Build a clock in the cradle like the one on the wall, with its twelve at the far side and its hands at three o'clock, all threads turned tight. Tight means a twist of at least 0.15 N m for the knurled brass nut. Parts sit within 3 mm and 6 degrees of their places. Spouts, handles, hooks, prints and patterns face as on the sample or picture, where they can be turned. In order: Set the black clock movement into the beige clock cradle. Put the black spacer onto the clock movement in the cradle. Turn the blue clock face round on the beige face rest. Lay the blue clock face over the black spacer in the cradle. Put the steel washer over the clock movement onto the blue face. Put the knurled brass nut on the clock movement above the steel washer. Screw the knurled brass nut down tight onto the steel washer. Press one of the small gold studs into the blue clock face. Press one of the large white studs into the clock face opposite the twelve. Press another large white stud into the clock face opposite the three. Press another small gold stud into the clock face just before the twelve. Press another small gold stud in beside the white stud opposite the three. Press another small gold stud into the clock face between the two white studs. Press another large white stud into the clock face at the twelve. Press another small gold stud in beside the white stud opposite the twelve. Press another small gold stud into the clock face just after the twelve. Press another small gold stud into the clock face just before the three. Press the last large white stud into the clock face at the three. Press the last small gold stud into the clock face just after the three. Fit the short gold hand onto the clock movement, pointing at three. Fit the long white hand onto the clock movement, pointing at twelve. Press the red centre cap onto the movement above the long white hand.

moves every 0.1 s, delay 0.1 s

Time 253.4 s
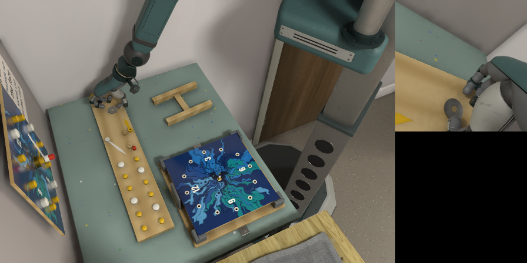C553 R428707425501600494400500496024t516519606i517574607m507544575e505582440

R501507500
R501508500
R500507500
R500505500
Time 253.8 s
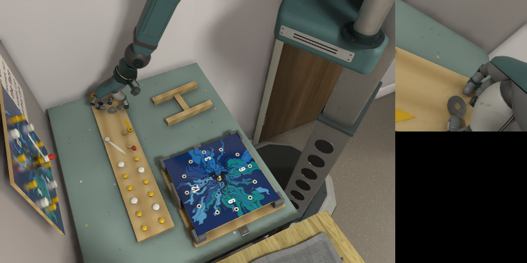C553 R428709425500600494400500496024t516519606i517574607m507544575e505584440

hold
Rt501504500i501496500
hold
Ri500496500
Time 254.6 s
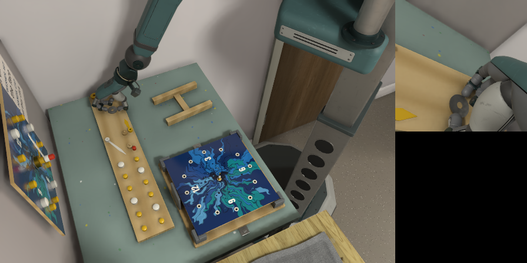C553 R428710425500600494400500496018t517523606i517568607m507544575e505585439

Rt501504500i501495500
Rt500501499i500498499m500500499
Rt500503498i500496498m500500497
hold
Rt500503499i501496499m500500497
Rm500500497
hold
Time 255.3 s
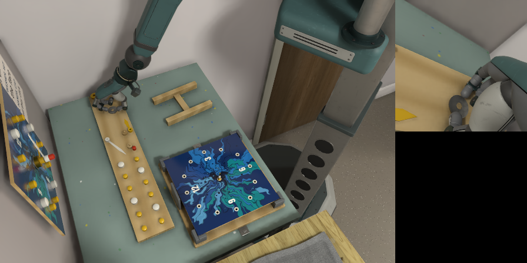C553 R428710425500600494400500496015t517525607i517566608m507544572e505585439

Rm500500497
R502501499
R509497493500498500500m500500497
R518491486500497500500
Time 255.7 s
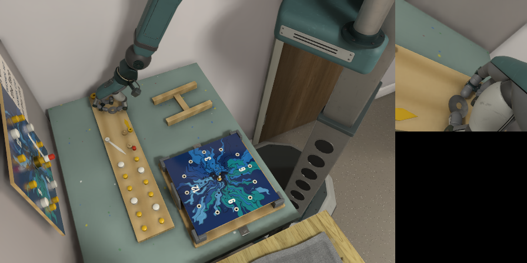C553 R428710425500600494400500496015t517525607i518567608m507544568e505584439

R527485477500496500500m500500497
R535483471500494500500
R538484468500493500500
R539485468499493499500
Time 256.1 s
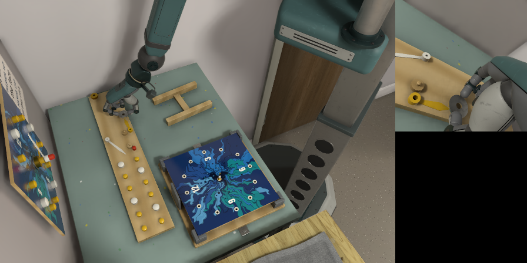C553 R441704415500600494401500488015t517525607i518567608m507544565e507574434

R540486467499493499500
R540486466499493499500
R540487466499492499500
R540488466500491500500
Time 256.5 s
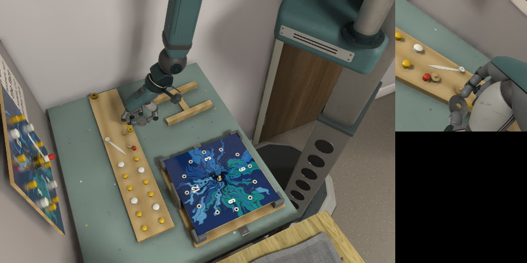C553 R459698402501600493403500478015t517525607i518567608m507544564e512563425

R540489466500491500500
R540489465499491499500
R540490465499491499500
R541491465500490499500
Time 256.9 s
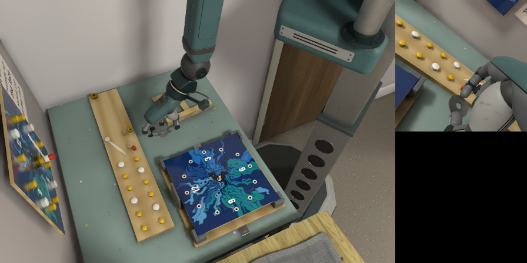C553 R476693388502600493407500464015t517525607i518567608m507544564e518556416

R541492465500489500500
R542493465499489500500
R542495465499489499500
R541497465500489499500
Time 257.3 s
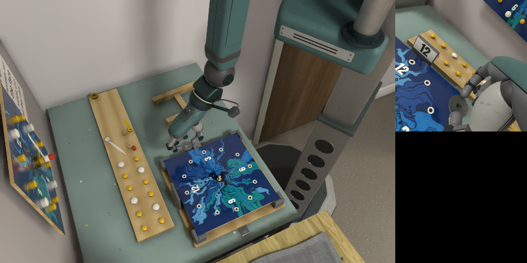C553 R494690374504600493413500450015t517525607i518567608m507544564e526551406

R541501465500489499500
R539505467499489500500
R532508474499491500500
R523509482500494499500
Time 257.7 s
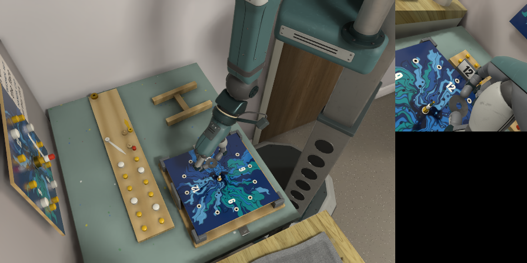C553 R510691361505600493423500436015t517525607i518567608m507544564e535551395

R512506490
hold
R501500499499500500500
hold
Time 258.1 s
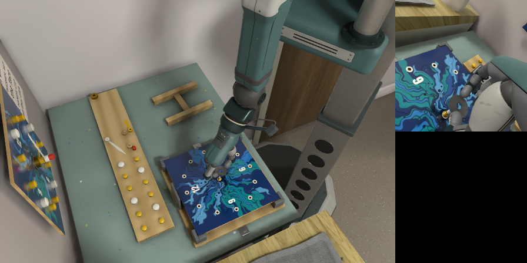C553 R515693357506600493425500433015t517525607i518567608m507544564e538553391

hold
R500504500
R499509500
R499513500
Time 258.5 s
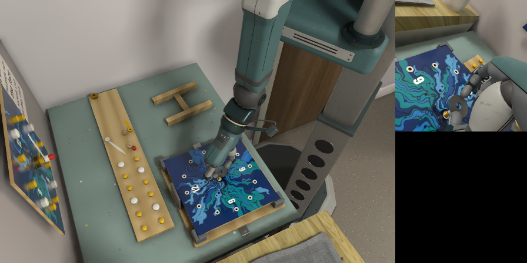C553 R515694357506600493425500434015t517525607i518567608m507544564e538554391

R500514501
R500514501
R500513501
R500511500
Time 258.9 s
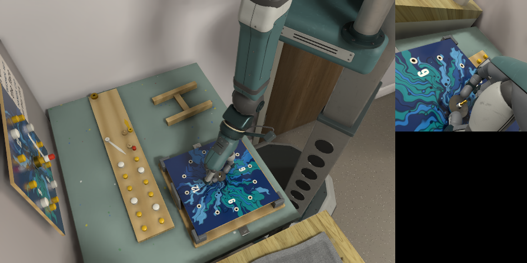C553 R514700357506600493425500434015t517525607i518567608m507544564e536559389

R500509500t500501499i500496498m500501500
R500505500i500499500m500501500
Rt500499500i500501500m500499500
Rt499496500i500503500m500499500
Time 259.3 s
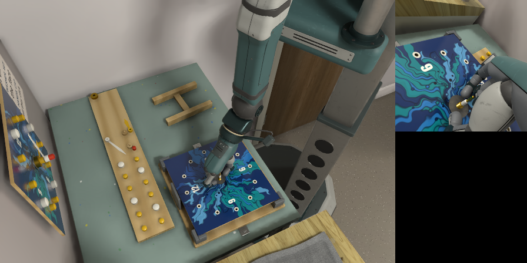C553 R514703357506600493425500434016t517525607i517567608m507545564e536563389

Rt499494500i500506500
Rt499496500i499506500m500500504
Rm500500506
Ri499502499m500500506
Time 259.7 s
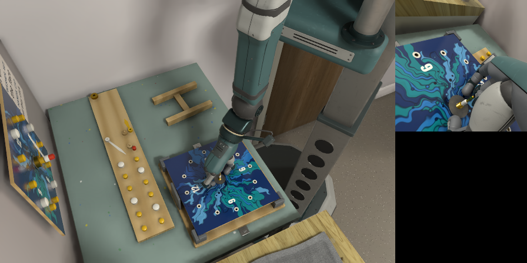C553 R514703357506600493425500434023t516520607i517572608m507543567e536563389

Rm500500506
hold
hold
R491496508501502501500t500502499i500499500
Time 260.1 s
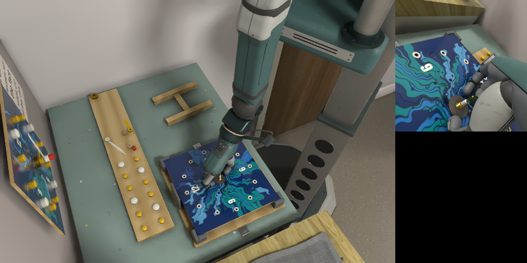C553 R514703357506600493425500434024t516520607i516574607m507543573e536563389

R481493516501504501500t501504499i501497499m500500498
R471492525501506502500t500502500i500499500m499500500
R464492531501508502500t500503500i500498500m500500499
R461493533502509502500t500499500i500499500m500500501
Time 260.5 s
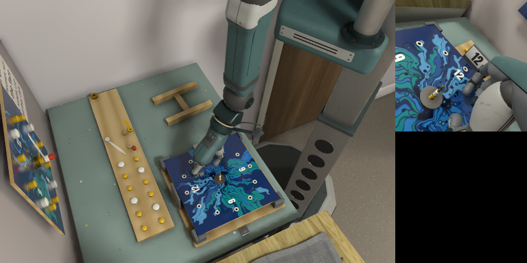C553 R505700365504600494421499439020t516523606i517572607m506543573e531561393

R460494534502508502500t500502499i500497499m500500499
R459495535502508502500t500499500i500499500m500500501
R459496535502509502500t500502500i500498500m500500499
R459497535502508502500t501499501i500501501m500500502
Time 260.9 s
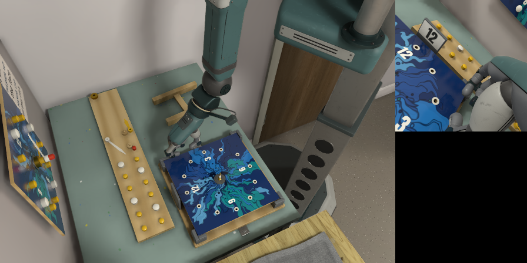C553 R487698378501600496414499449018t516523606i517570607m506543573e523559405

R459498535502508502500
R459499536502507502500t500499500
R459499536502507501500
R459500535502507501500
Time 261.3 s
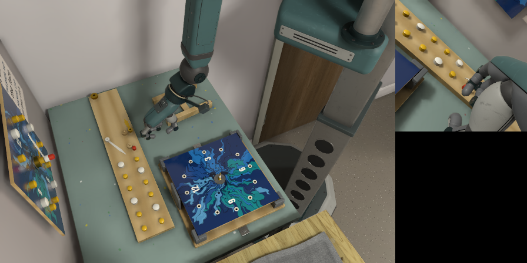C553 R470697393498600499409498460019t517523606i517571608m506543575e516560416

R460500535502506502500
R460501535503505502500
R459501535502505501500
R459502535502506501500
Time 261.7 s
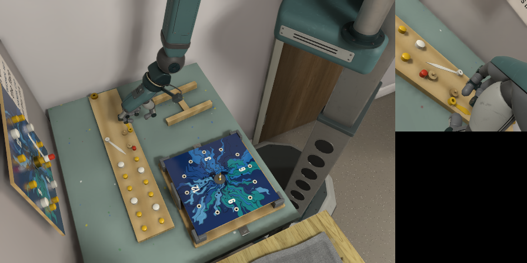C553 R452698407496600503405497468019t517523606i517571608m506543575e511563426

R460502535502505501500
R461504535503504501500
R460504535503504502500
R460506535502504502500
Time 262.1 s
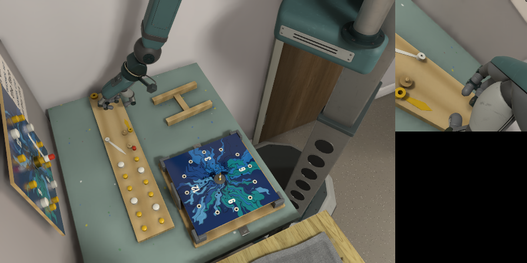C553 R434699421496600506403498475019t517523606i517571608m506543575e507570435

R460507534502503501500
R461509533503503501500
R464511532
R472512525502502501500
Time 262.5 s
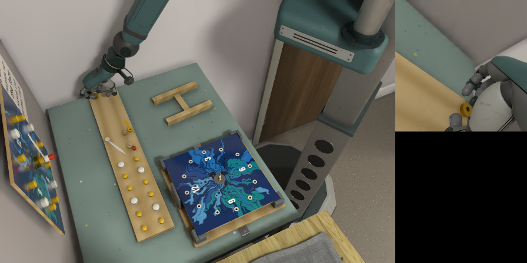C553 R417703435495599510402498479019t517523606i517571608m506543575e505582443

R481511517
R491507509501500501500
R497502503
hold
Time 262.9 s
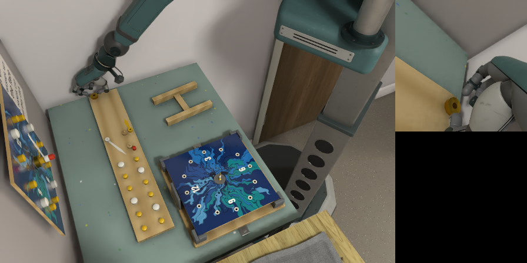C553 R410707441495599512402497480019t517523606i517571608m506543575e505595447

hold
R500504500
R500508500t500501500
R501510500t500502500i500498500m500500499
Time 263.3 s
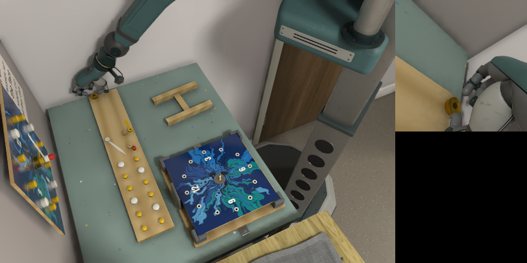C553 R409708441495599512402497480019t517523606i517571608m506543575e505596447

R500507500
R500504500
Rt501504499i501496499m500500497
hold
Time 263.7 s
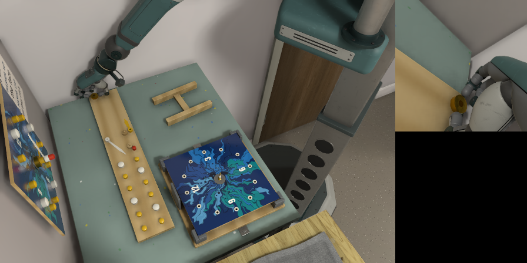C553 R409710441495599512402497480017t517524606i517569607m506543574e505599447

Rm500500497
R500501500t500503500i500498500m500500497
Rt500503500i500498500m500500497
Ri500498500m500500497
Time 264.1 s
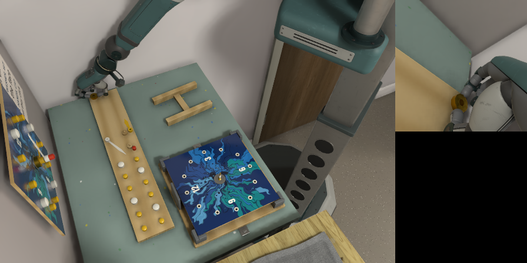C553 R409710441495599512402497480011t517528605i518565607m506543569e505600447

Rt500503500i500497500m500500497
Rm500500497
Rt501503499i501496499m500500497
R502501499t501503499
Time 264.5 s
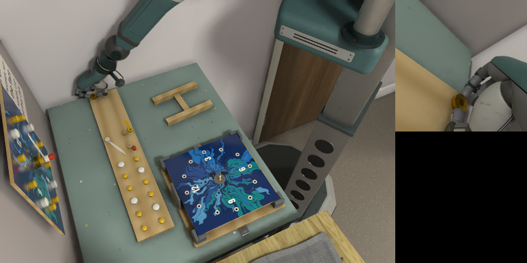C553 R409710441494599512402497480009t517530606i518565607m506543566e505600447

R510497493m500501498
R519493486499499500500
R528488477499498500500i500497499m500501500
R535485471498497500500
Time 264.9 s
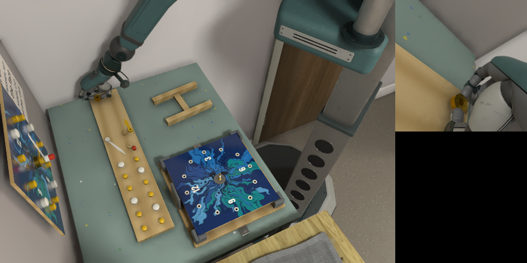C553 R415708437494599511402496479010t518530606i518564607m506544563e505593445

R538485468498496500500t500502500i500498500m500500502
R539486468498496499500t500502499
R540487467498496499500i500497499
R540488466498495499500
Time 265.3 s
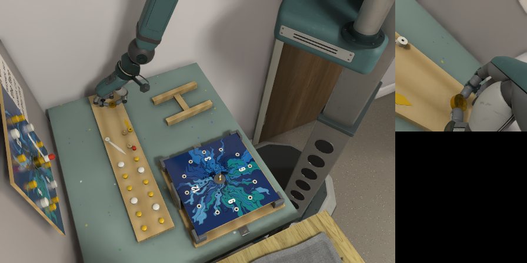C553 R432702424493599508404496474010t518530606i518565608m506544565e506576438

R540489466499495499500
R540489466499494499500
R540490466498494499500
R540490466498494499500
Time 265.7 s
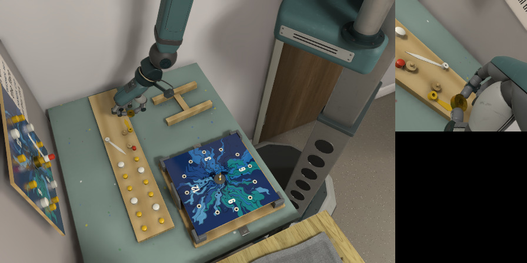C553 R449697410493600505406495466010t518530606i518565608m506544565e510565430

R540491466498494499500
R540491465498493498500
R540492465499492498500
R540492465499492499500
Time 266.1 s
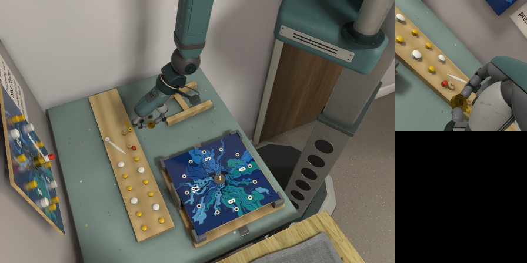C553 R467693396495600502410496457010t518530606i518565608m506544565e515558421

R541493465498492499500
R541494466498492499500
R541495465498491499500
R541496465499491498500
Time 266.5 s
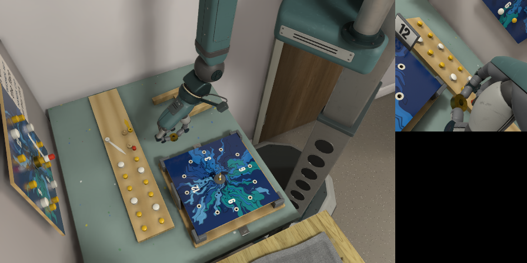C553 R484690382495600499416496446010t518530606i518565608m506544565e522553411

R542498465499491498500
R542499465498490499500
R541502465498490499500
R539505467499491498500
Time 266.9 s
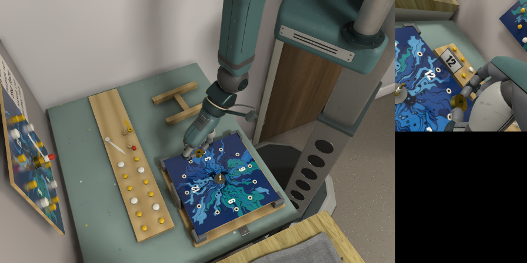C553 R502690368497600497424496435010t518530606i518565608m506544565e531551400

R531508474499493498500
R522509482499495499500
R512506490m500500501
R505502496t499501500i500498499
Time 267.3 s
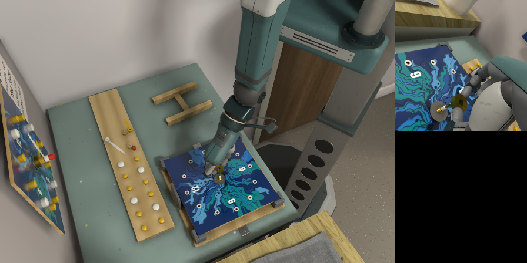C553 R514693358500600496431497428010t518530606i518565608m506544565e537553392

Rm500500502
hold
R500500500
R500504500500500500500
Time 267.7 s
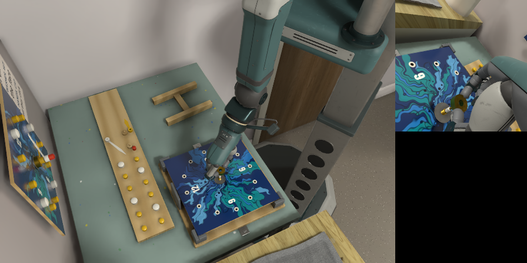C553 R514693358500600495431497428010t517530606i518564607m506544567e538554391

R500508500
R500510500
R500512500
R500512500
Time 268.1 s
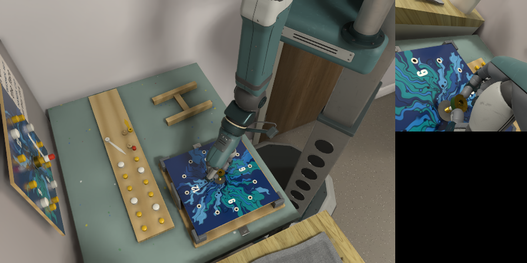C553 R514697358500600495431497428010t517530607i518564607m506544568e537557390

R500511501
R500508501
R500507501
R500504500t500501500i500499500
